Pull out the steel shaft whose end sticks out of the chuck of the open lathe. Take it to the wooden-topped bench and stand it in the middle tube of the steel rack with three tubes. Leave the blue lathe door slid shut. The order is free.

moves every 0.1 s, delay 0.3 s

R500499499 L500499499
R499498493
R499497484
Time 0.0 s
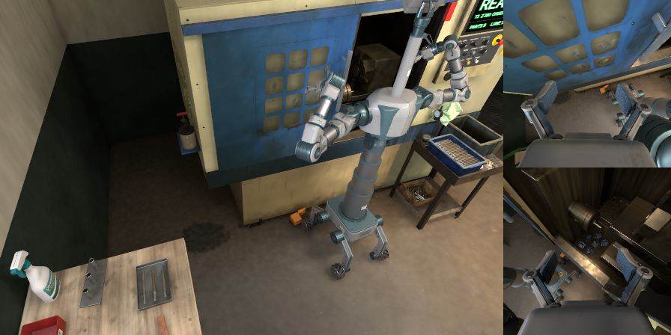C544 R725699678431560540550499587096e800735642 L577698587483567572598520504096e557717499

R500496474501499501500
R502495465
R503496462501500501500
R503496461501500501500
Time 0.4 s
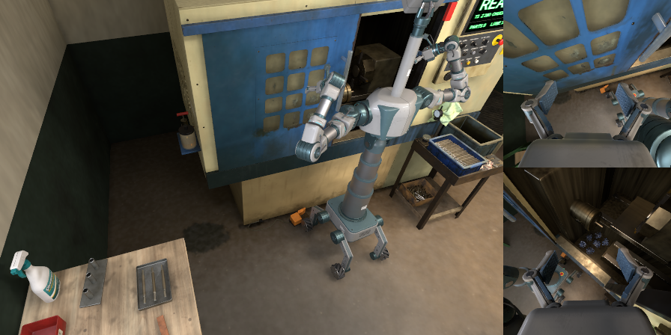C544 R725699675431560540550500587096e800735642 L577698587483568572598520504096e557717499

R502497465
R501497472500499501500
R500498482
R500499492
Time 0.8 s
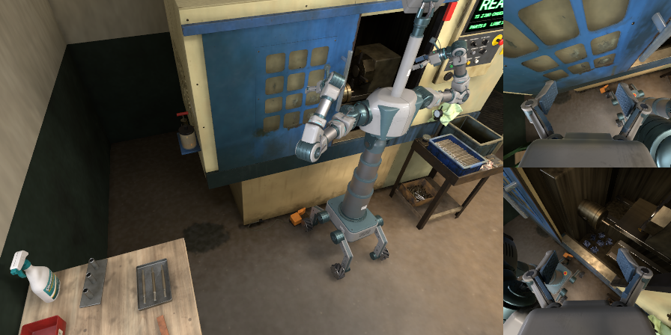C544 R726697658429557542550498587096e799737642 L577698587483568572598520504096e557717499

R500499499500500500500
hold
hold
hold
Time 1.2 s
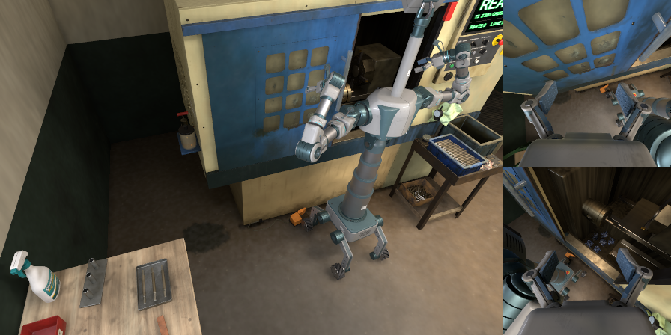C544 R727697651429556542550499587096e799736642 L577698587483567572598520504096e557717499

R500498499
R499497499
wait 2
R500499499
B499497500
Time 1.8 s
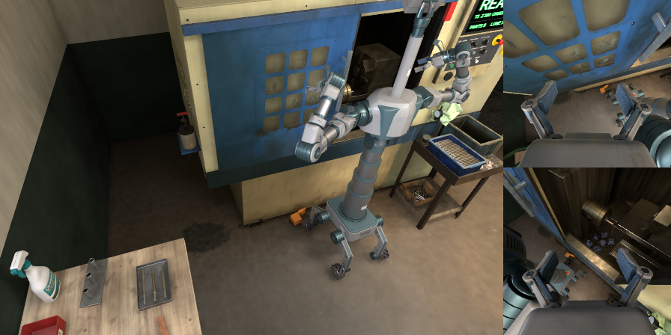C544 R726696651429556542550499587096e800736642 L577698587483567572598520504096e557717499

B497490498
B493480497
B490469495
B487459494
B484452493
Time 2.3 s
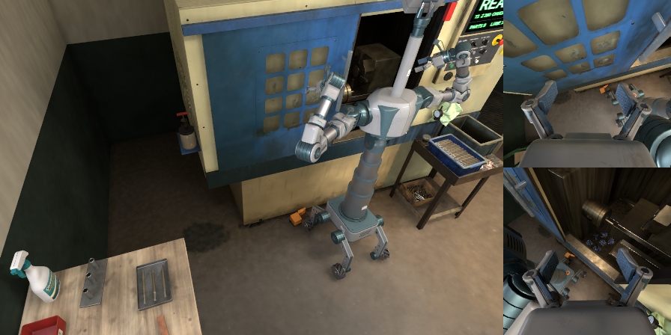C544 R727696651429556542550498587096e802736642 L577698587484568572598519504096e559717499

B482446492
B480441491
B479439490
B478438490
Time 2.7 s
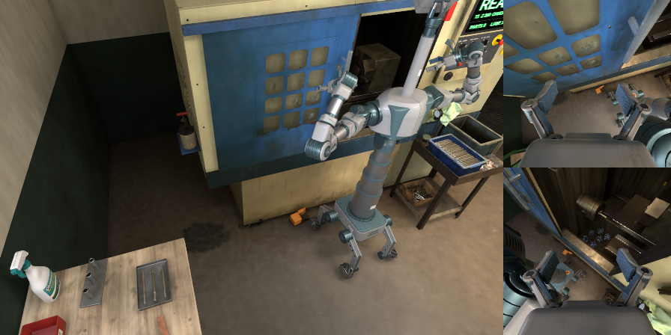C544 R746696651430556543551498586096e820738641 L595699590485568572598519502096e574716503

B479438490
B480440491
B481443491
B482449492
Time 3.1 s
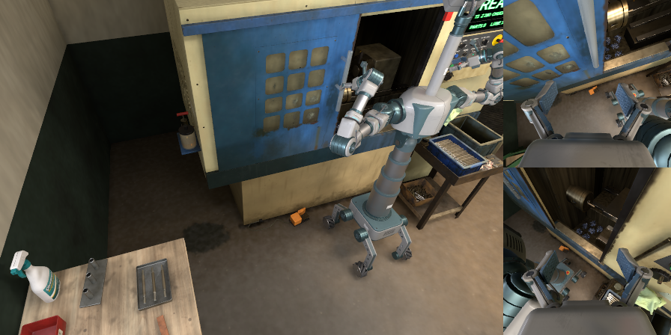C544 R774696651430556545554499584096e850736638 L622698594487568573598520499096e601717507

B485456493
B488464494
B491473496
B494484498
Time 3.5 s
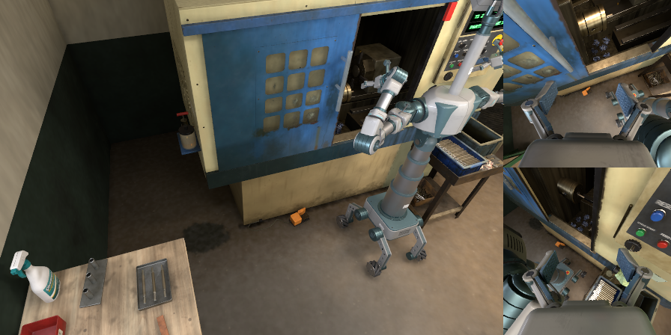C544 R807696650432556547556499583096e878735635 L653698597489567573598520497096e625717510

B498494499
hold
hold
hold
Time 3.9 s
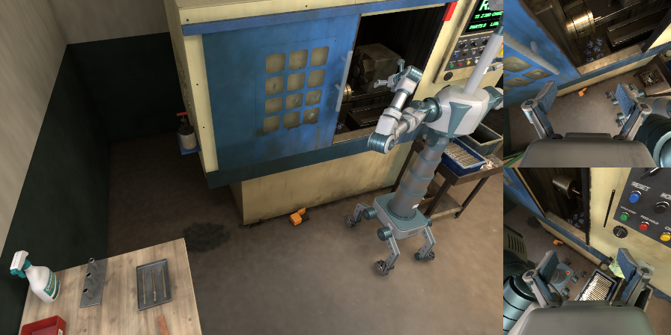C544 R821697648432556548557499582096e892734633 L667697598489568573598520495096e638718511

hold
hold
hold
hold
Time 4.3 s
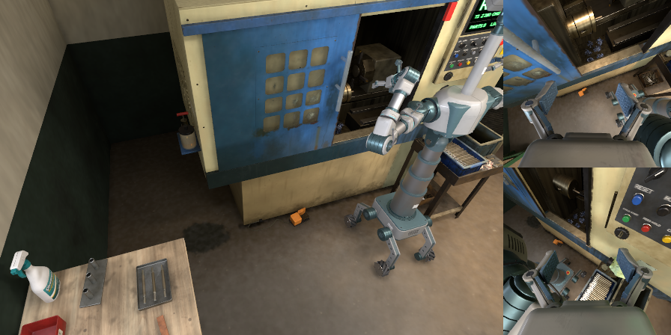C544 R818696648433556548557498582096e892734633 L664698597490567573598520495096e638718511

hold
hold
L498504512499504499500
L497508527497509498500
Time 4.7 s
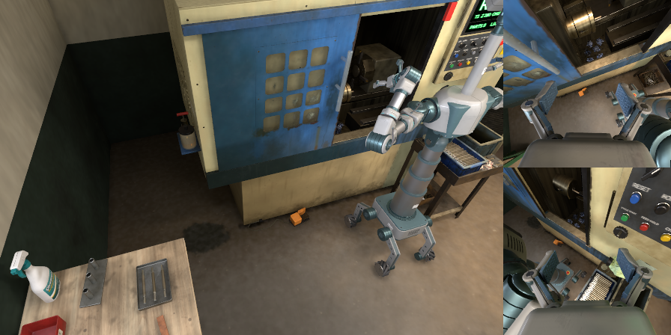C544 R820696648432556548557499582096e892736633 L665698598490568573598520495096e638717512

L497510541495514499500
L500511549493516500500
L506507547493514501500
L511503540494511503500
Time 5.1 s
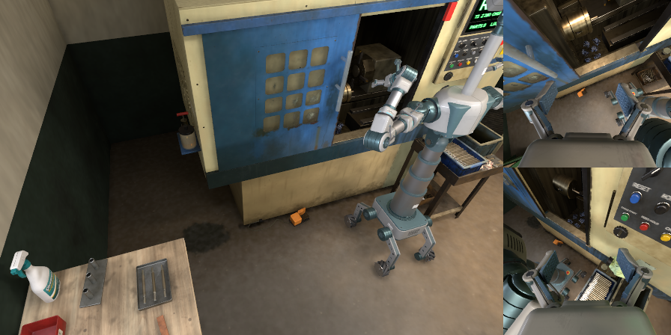C544 R820696648432556548557499582096e892736633 L665700603495569572598518488096e634716516

L514499536494508505500e470506605
L520495532494505507500e485497609
L526491528493503510500e499480594
L530489527493500512500e512464579
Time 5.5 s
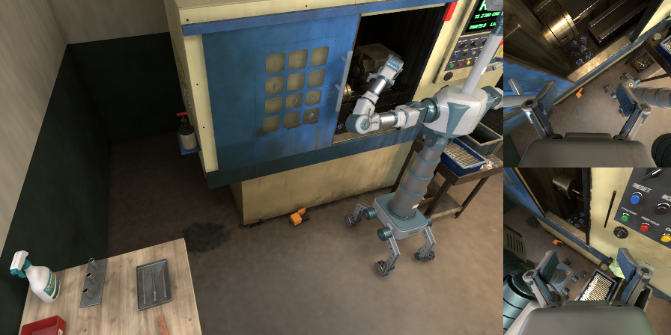C544 R819696648433556548557499582096e892736633 L667704623509577563593517466096e619712545

L532489527493496514500e522453566
L531492527492494516497e529447553
L527498530493493516500e532450540
L521506535493493516491e533456531
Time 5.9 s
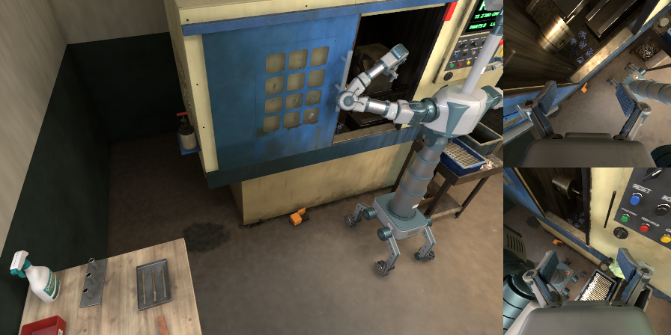C544 R819696649433556548557499582096e892735633 L676701637502584554588524459096e618705586

L513514540493494515500e532465526
L507521543493496514494e530472523
L502527543493499512500e528478519
L498531542493501510494e527482517
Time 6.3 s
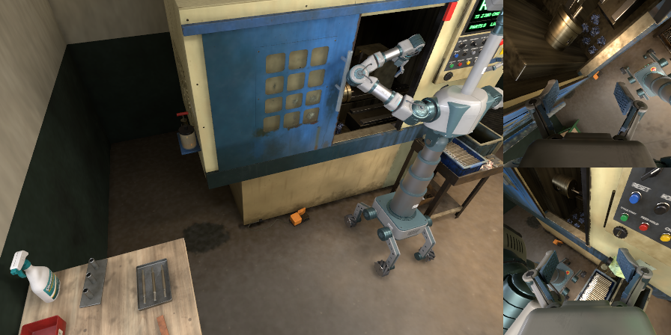C544 R820696649433556548557499582096e892735633 L688700649479588543585539463091e632683606

L495532541494503510500e528484517
L494533540494504509495e527491521
L494535539494505509500e523506528
L494537540493507509494e521516532
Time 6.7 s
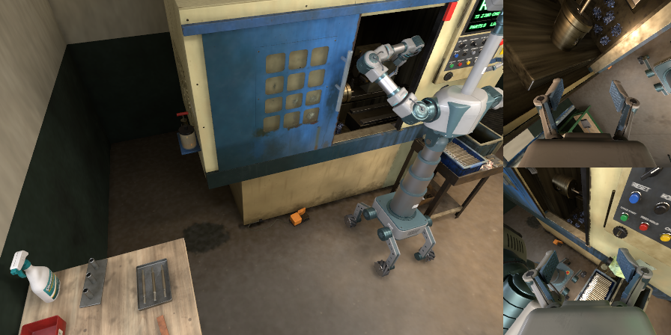C544 R820696649433556548557499582096e892735633 L691713671456585529576552461074e645672616

L493538539493508508500
L493538538493508508494
L493539537493508508500
L494540537492509508494
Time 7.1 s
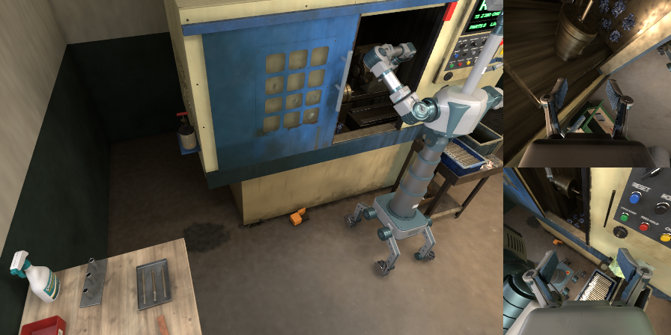C544 R820696649433556548557499582096e892735633 L689728689445580523564558450063e657673627

L494540536492510508500
L493540536492511508500
L493541535492511508500
L494538532493511508500
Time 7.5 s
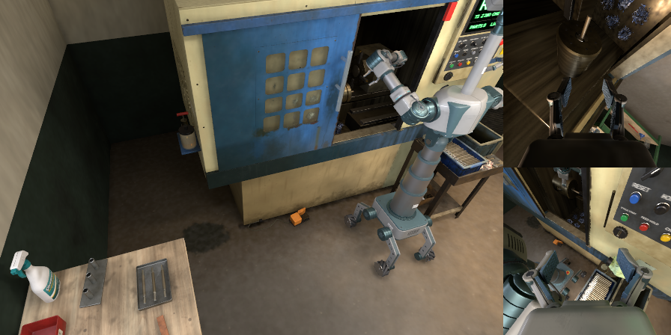C544 R820696649433556548557499582096e892735633 L687745707437575520550559437050e666683640

L495532526494510507500
L496523517495507504500
L497511507
hold
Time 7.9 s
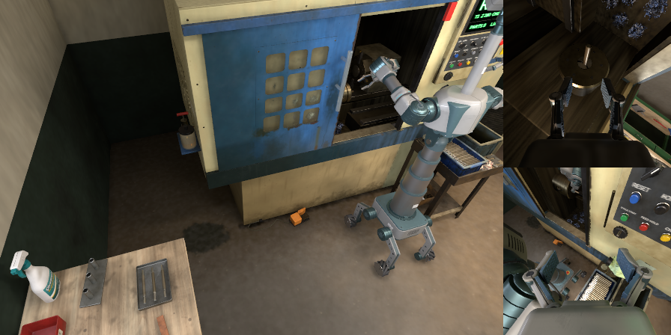C544 R820696649433556548557499582096e892735633 L685761721431570520535556425050e677697650

hold
hold
hold
hold
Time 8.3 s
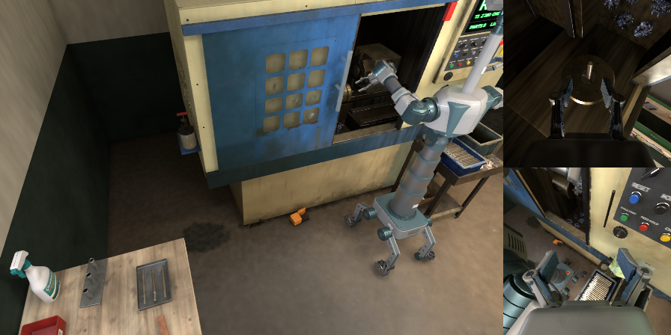C544 R820696649432556548557499582096e892735633 L684768727429567521526553419050e681703652

L499499497
hold
hold
hold
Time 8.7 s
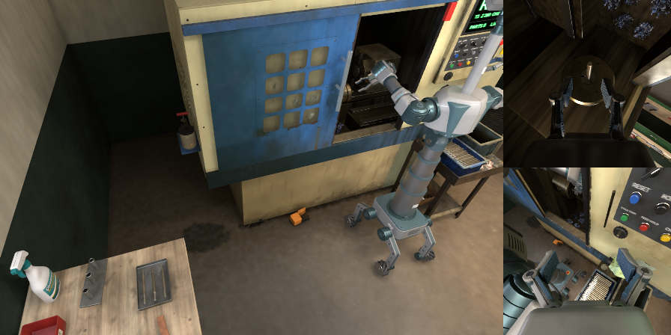C544 R820696649432556548557499582096e892735633 L683769727429567521526553419050e681703652

L492508501500500501490
L485517504
L482520505
L482519505
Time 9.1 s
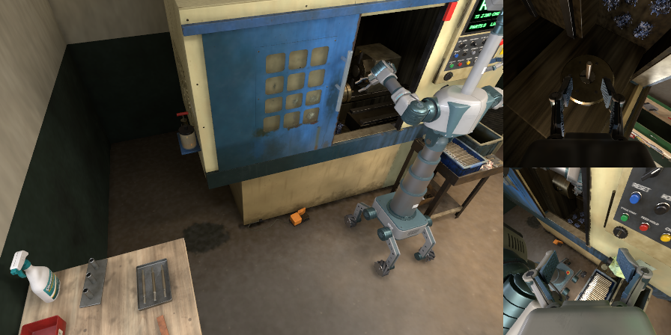C544 R820696649432556548557499582096e892735633 L683769727429567521526553419050e680703652

L484517503501501500500
L488514503501501500488e495518500
L491509502
L492507501
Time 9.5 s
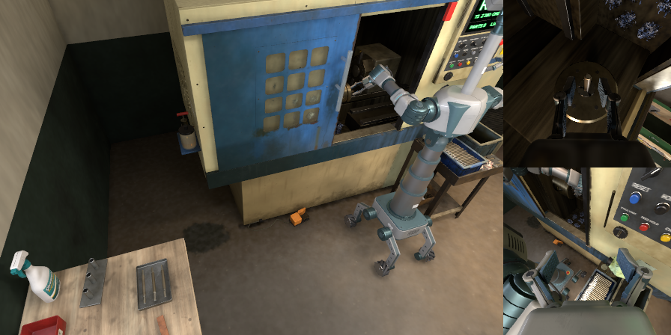C544 R820696649432556548557499582096e892735633 L676777730428567521525553419040e679709653

L495503500
hold
hold
L500497498500500500472
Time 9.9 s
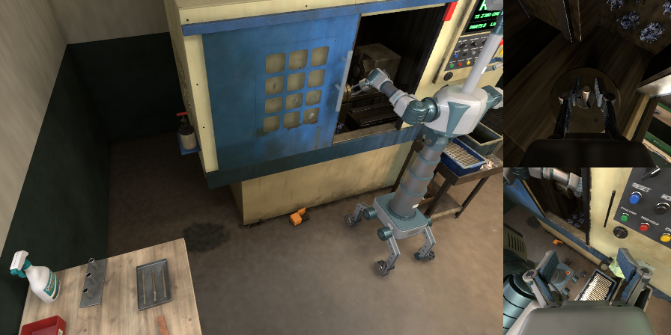C544 R820696649432556548557499582096e892735633 L672783731428566522525553419028e678714653

hold
hold
L499499499
hold
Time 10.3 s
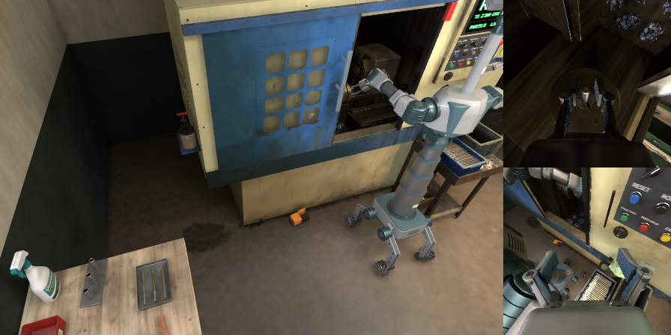C544 R820696649432556548557499582096e892735633 L672783731428566522525553419022e677715653

hold
L500499498
L505499499
L511499501
L519499504
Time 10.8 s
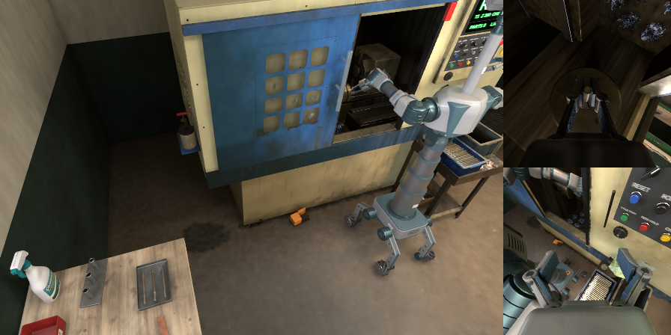C544 R820696649432556548557499582096e892735633 L672783731428566522525553419010e678715653

L527499506
L531498508
L532498508
L531497508
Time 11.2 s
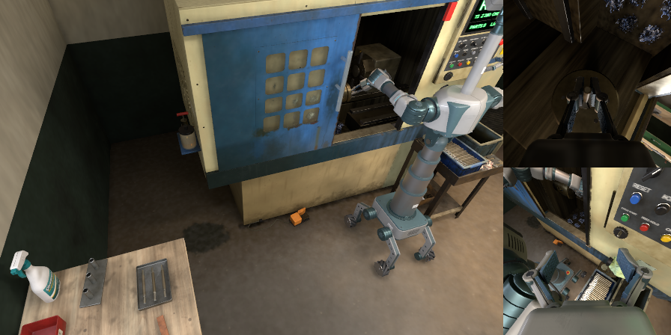C544 R819696649433556548557499582096e892735633 L676783733428566521525553419010e682716654

L529496507501500499500
L523484502503498496500
L517471495505494492500
L513460490506491488500
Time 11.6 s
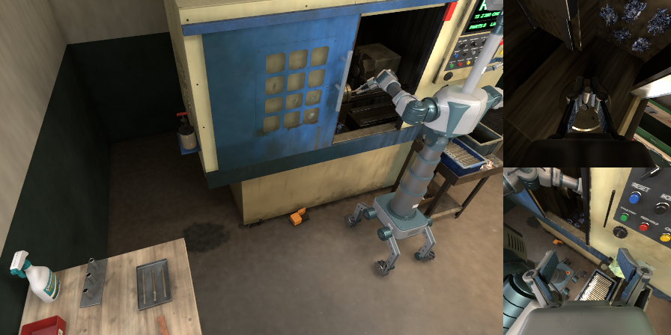C544 R820696649432556548557499582096e892735633 L690783737429567521525552419010e695721656

L512455488507490487500
L509454486507489487500
L506454484508488487500
L501455482508488487500
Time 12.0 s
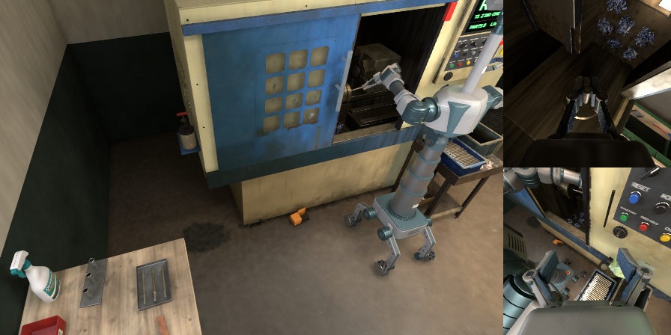C544 R820696649432556548557499582096e892735633 L699773736435573520537554425010e697714656

L497456479509488488500
L493456476510487489500
L489456473510487490500
L487456470510487491500
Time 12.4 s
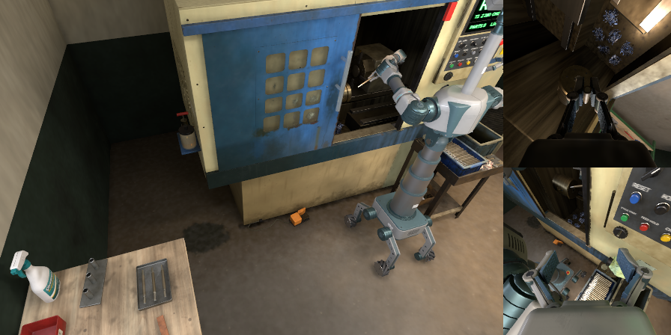C544 R820696649432556548557499582096e892735633 L702756731445581520557554438010e686700653

L485457467510487492500
L485457463511487493500
L487459461511487495500
L490460459511487496500
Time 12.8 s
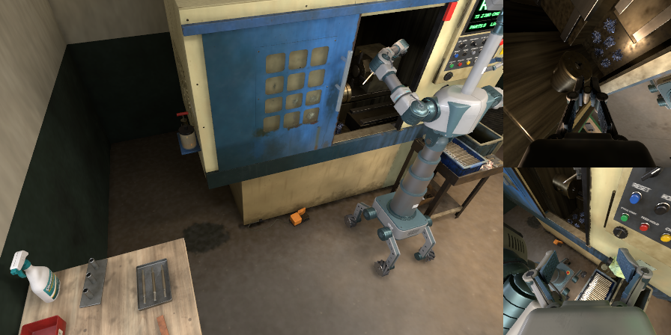C544 R820696649432556548557499582096e892735633 L700737722455586524575551458010e671688645

L493461457511487497500e485471470
L498463456512488497500e490467466
L502465456514489496500e491473468
L504471459514490495500
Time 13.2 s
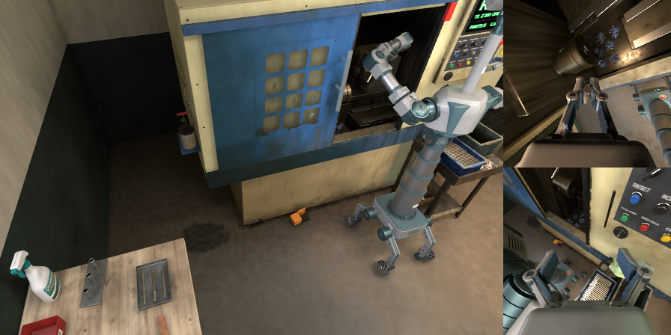C544 R820696649432556548557499582096e892735633 L694718704458585532586549485010e658678632

L504476464515492493500
L503482470515494491500
L501487475515496490500
L498492480515497489500
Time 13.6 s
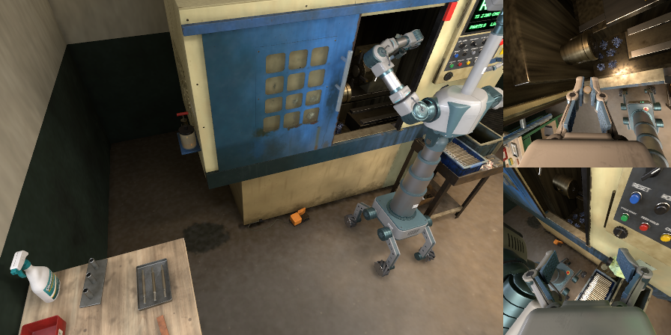C544 R820696648432556548557499582096e892735633 L695703686457580542589544509010e652667618

L495496484515498489500
L493498487515499489500
L492500489515499488500
L492501491512500490500
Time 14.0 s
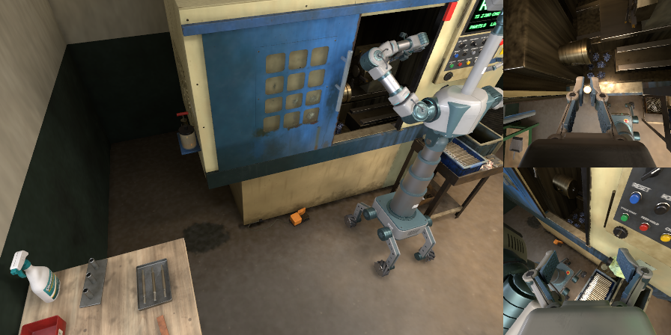C544 R820696649432556548557499582096e892735633 L696698676464573558593526524010e644667608

L492501493509500493500e486511484
L495500496505500496500
hold
hold
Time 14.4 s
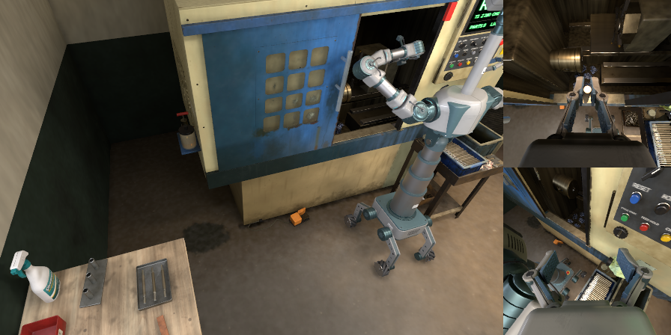C544 R820696649432556548557499582096e892735633 L692698671475564573596505529010e634673599

hold
hold
B499501501
B497506506
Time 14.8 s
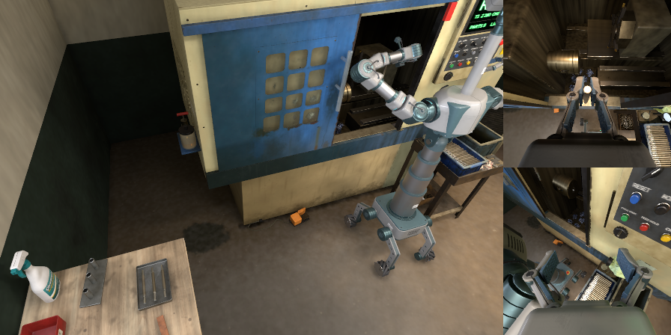C544 R820696649432556548557499582096e892735633 L691698671477562575596500529010e632675596

B493514513
B489522519
B486529525
B483536532
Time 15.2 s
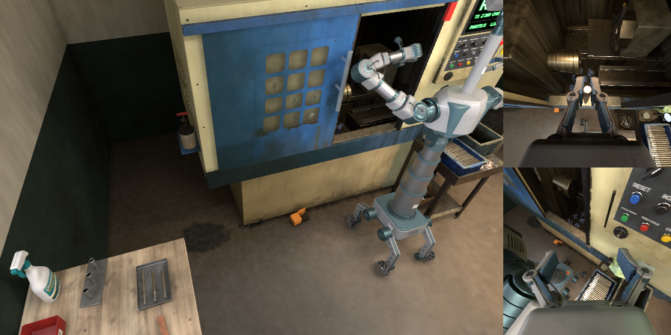C544 R819696649432556547557499583096e891735633 L691698670476562575596501530010e631675594

B479542537
B476546542
B473550546
B471554550
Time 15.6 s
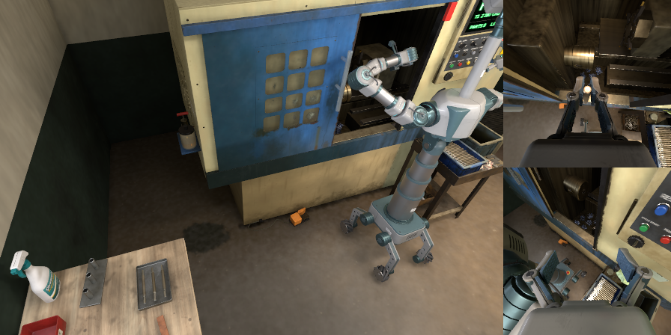C544 R808697645429556543551499586096e877733634 L678698658471562573593501536010e620676573

B469557553
B468559555
B467562556
B467562556
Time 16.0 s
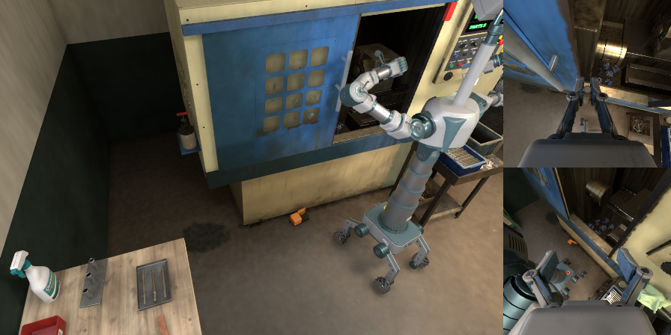C544 R777696631424556532537499593096e851734631 L647698624461562568587501549010e605676537

B467562557
B468560555
B469559553
B470555551
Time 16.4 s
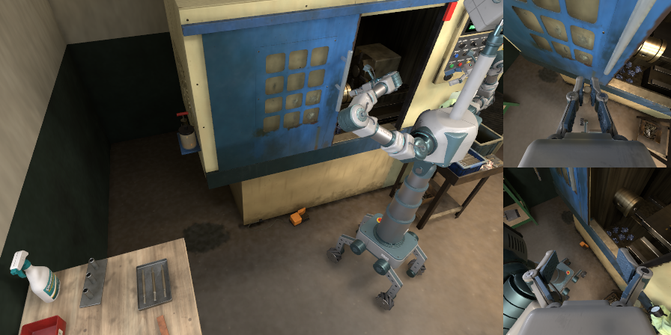C544 R752696614420556520523499597096e821735624 L624698588451562562579501562010e595675490

B473551547
B476546542
B479542538
B482536533
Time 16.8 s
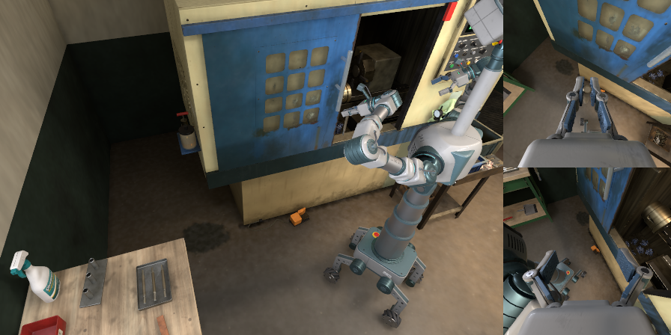C544 R723696587417556505505499600096e793736613 L603698538441562552566500575010e592675444

B485529526
B488522520
B493515513
B497507506
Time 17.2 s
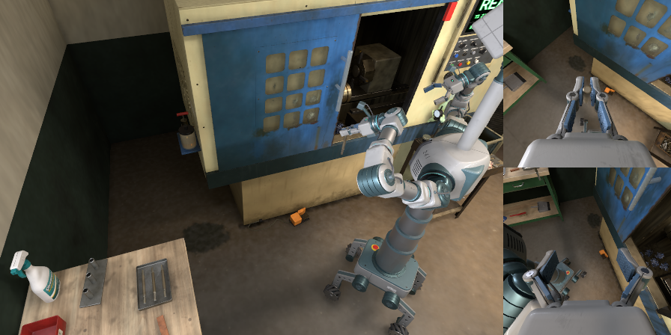C544 R709696569417556496494498600096e774736602 L595698508436562545558500582010e595674411

hold
hold
hold
hold
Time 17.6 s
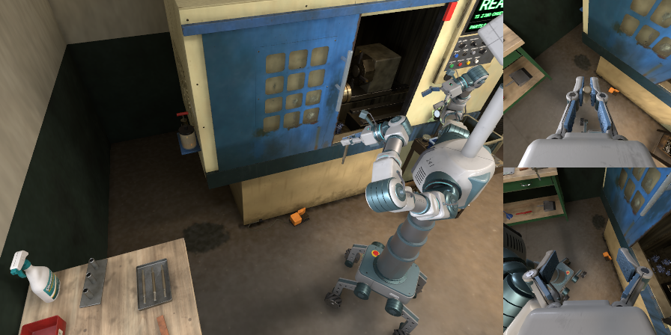C544 R704696560418556492489498599096e768736597 L592698492433561542553500585010e597674399

hold
hold
hold
hold
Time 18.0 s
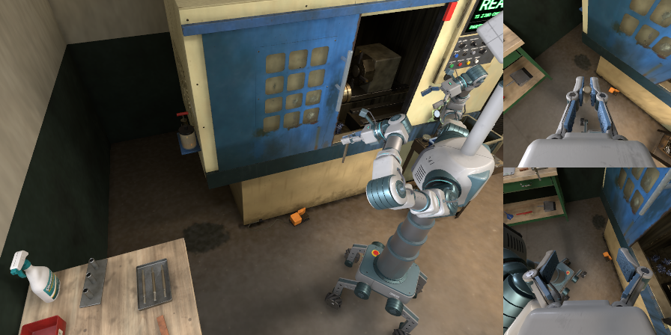C544 R704696562418556491489499599096e768736597 L593698494433562541553501585010e597675398

hold
R500498500
R493492506499503498500
R483485513499507495500
